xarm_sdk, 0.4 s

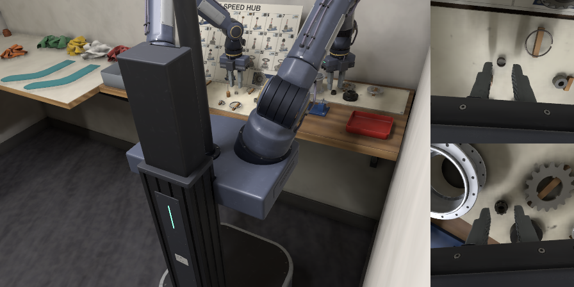R 561 -220 883, 1 0 -100, 71 -70 0, 32. L 426 138 890, 0 0 -100, 0 -100 0, 27. Base. Camera -661 -476 1501, 67 46 -58, 51 -86 -9
right.set_servo_cartesian([560.9, -220.0, 882.7, 180.0, -0.4, 45.2])
right.set_gripper_position(251)
left.set_servo_cartesian([426.1, 138.2, 890.0, 179.8, -0.2, 0.1])
left.set_gripper_position(206)
base.move(0.0, 0.0, 0.0)

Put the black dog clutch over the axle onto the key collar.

right.set_servo_cartesian([560.1, -219.9, 862.4, 179.7, 0.0, 45.2])
left.set_servo_cartesian([426.0, 138.4, 890.0, 179.7, -0.2, 0.1])
base.move(0.1, 0.0, 0.0)
